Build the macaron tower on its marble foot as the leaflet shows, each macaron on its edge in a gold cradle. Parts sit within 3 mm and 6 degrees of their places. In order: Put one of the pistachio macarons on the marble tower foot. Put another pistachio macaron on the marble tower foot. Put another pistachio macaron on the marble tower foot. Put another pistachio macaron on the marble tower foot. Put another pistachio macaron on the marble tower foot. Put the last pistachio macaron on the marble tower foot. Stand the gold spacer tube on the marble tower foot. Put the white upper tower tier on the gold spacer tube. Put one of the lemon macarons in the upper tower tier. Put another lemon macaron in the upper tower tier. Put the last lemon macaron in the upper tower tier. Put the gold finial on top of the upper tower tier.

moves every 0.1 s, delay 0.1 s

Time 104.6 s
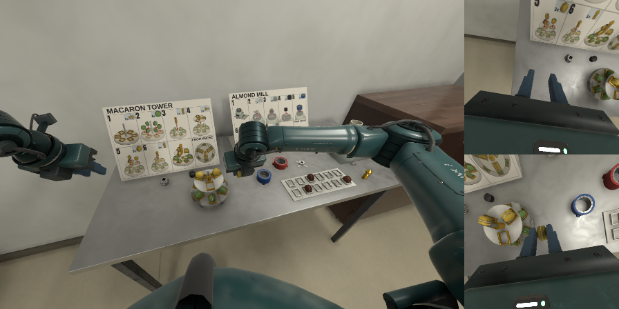C538 R503595343490591541597500524020e586546314 L402579328492588546599500517030e368556243

R450492488500501500500
R457496489
R467500491e467496505
R481506495e482500502
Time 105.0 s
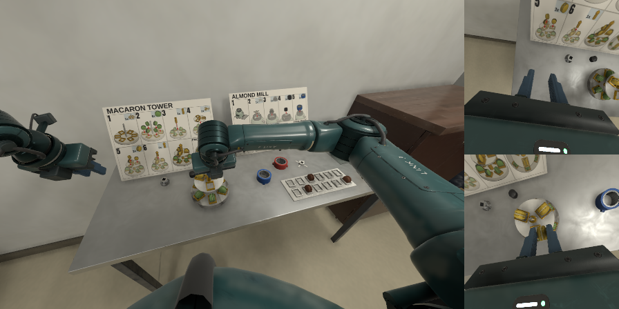C538 R484593339491591541597500523020e565545320 L402579328492588546599500517030e368556243

R493509499
R499507500
hold
R500500500
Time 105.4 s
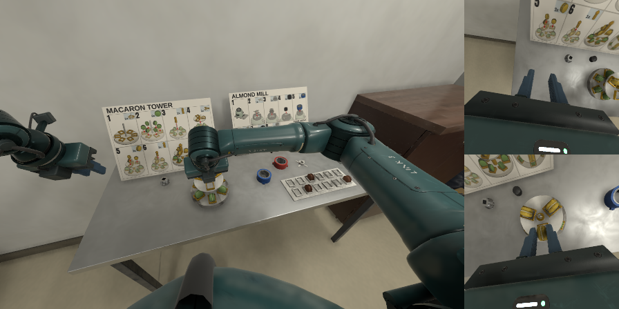C538 R481595338490591541597500523020e560546320 L402578328492588547599500517030e368556243

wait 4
R501506501
R501511501499500500500
R501512501
R501511501
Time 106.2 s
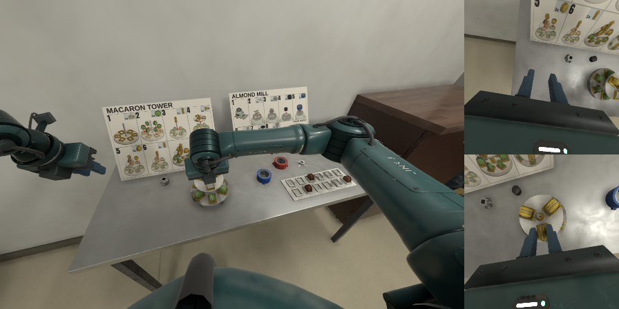C538 R481597338490591541597500523020e560547320 L402578328492588546599500517030e368556243

R500509500
R500508500
hold
R500502500500499500510
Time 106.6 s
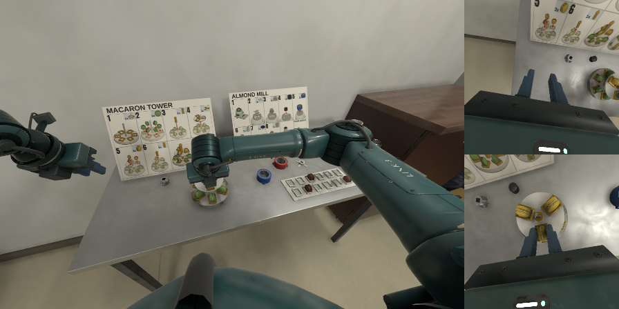C538 R481601339490591540597500523020e561549320 L402578328492588546599500517030e368556243

hold
R500500500500500500500
hold
hold
